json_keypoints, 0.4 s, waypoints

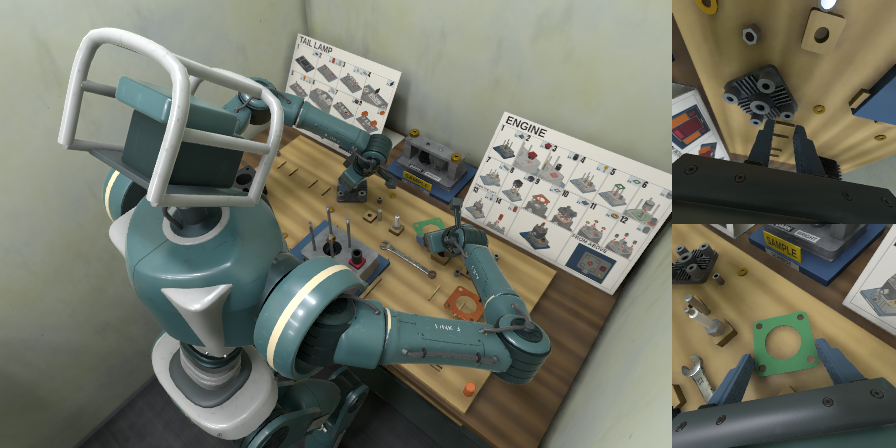R 539 -153 34, 40 57 -72, 82 -57 0, 81. L 502 120 87, 0 50 -87, -100 0 0, 25. Base. Camera -129 -464 947, 45 46 -77, 66 -75 -7
{"right": {"points": [491.3, -221.4, 120.3, 497.2, -123.9, 34.3, 580.3, -181.3, 34.1]}, "left": {"points": [502.2, 60.6, 190.6, 479.4, 120.5, 86.6, 524.8, 120.5, 86.6]}, "base": [0.0, 0.0, 0.000]}

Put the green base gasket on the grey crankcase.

{"right": {"points": [481.0, -213.8, 206.6, 476.2, -117.0, 120.5, 563.0, -162.1, 120.5]}, "left": {"points": [502.1, 60.7, 190.8, 479.3, 120.5, 86.8, 524.7, 120.5, 86.8]}, "base": [-0.1, 0.0, 0.000]}
